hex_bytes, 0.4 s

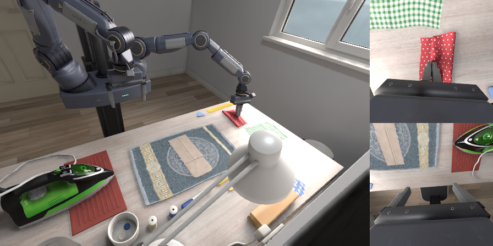R -189 383 593, 0 100 0, -85 0 -52, 110. L 382 610 882, 7 98 -20, -95 0 -32, 2. Camera 641, 5 63 78, 100 -8 0

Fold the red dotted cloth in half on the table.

8008008008008008000008137B68177E97FE853B2E
